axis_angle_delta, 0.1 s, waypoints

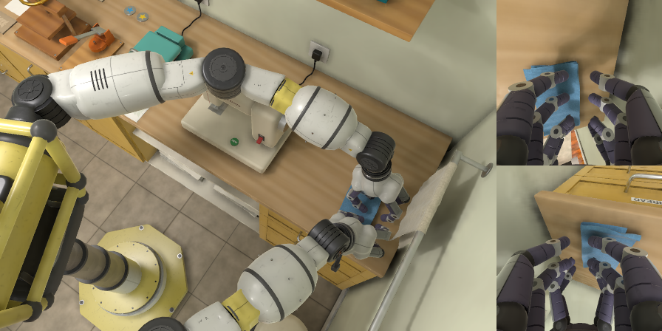R 1008 226 857, 49 33 -81, -85 38 -36, 39, tips 29 -32 235, 29 32 234, -29 32 235, -29 -32 234. L 1050 328 842, 29 -13 -95, 87 -38 32, 47, tips 30 36 234, 29 -36 235, -29 -36 235, -29 36 235. Camera 694 -113 2112, -8 38 -92, 99 16 -2

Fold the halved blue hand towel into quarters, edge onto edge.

right position: 0.9 -0.5 0.2; rotation: 0.54 0.23 -0.81 0.3; gripper: 4.0; thumb: 0.0 0.0 0.0; index: 0.0 0.1 0.0; middle: 0.0 0.0 0.0; ring: 0.0 0.0 0.0
left position: 1.0 -0.5 0.2; rotation: 0.95 -0.15 0.28 0.4; gripper: 4.7; thumb: 0.0 0.0 0.1; index: 0.0 0.0 0.0; middle: 0.0 0.0 0.0; ring: 0.0 0.0 0.0
